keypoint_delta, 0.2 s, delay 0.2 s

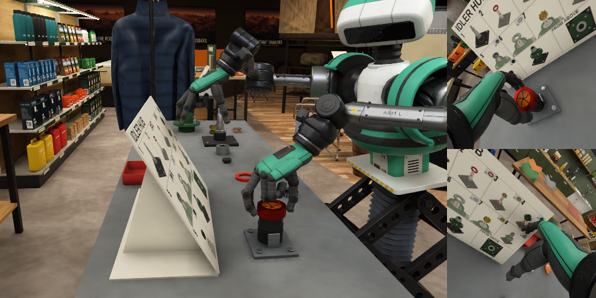R -47 190 946, 0 100 0, -99 0 -14, 96, tips 15 -12 123, 23 106 124, 6 106 125, -10 40 66, -21 39 60. L 103 313 684, 0 100 0, 99 0 17, 62, tips 15 -8 125, 23 -85 126, 7 -85 125, -10 -40 64, -22 -40 58. Base. Camera 1249, 1 27 96, 100 -2 0

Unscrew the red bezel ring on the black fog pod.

R499500500t500500500i499500500m499500500r500500500l500500500 L499501502482501444514500557t500500500i500500500m500500500r500500502l501500501 B500500500
